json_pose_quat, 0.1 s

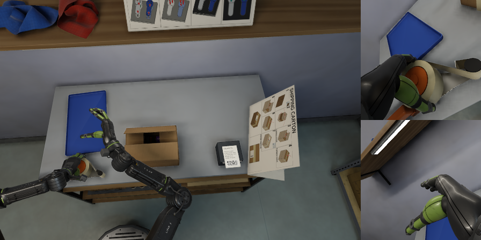R 607 -19 353, 39 91 -14, 90 -34 28, 96, tips 15 -12 123, 21 103 125, 4 107 125, -13 107 122, -28 104 102. L 505 112 34, 0 0 -100, -100 4 0, 96, tips 16 7 123, 21 -110 120, 4 -110 123, -12 -108 121, -28 -106 101. Base. Camera 168 -369 1237, 44 -3 -90, -6 -100 1
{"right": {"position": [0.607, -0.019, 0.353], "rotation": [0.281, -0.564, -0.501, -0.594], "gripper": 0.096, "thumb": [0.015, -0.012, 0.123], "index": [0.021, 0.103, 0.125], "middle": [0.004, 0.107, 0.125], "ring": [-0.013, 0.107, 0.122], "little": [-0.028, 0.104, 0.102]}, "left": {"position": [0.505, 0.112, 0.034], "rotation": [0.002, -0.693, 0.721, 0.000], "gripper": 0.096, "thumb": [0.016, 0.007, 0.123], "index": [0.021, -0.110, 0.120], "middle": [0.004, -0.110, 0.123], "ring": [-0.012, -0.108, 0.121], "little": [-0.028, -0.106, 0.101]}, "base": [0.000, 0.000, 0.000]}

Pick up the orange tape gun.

{"right": {"thumb": [0.015, -0.013, 0.123], "index": [0.021, 0.106, 0.124], "little": [-0.028, 0.104, 0.103]}, "left": {"gripper": 0.085, "thumb": [0.016, -0.023, 0.125], "index": [0.020, -0.097, 0.124], "middle": [0.005, -0.094, 0.125], "ring": [-0.012, -0.099, 0.123]}}
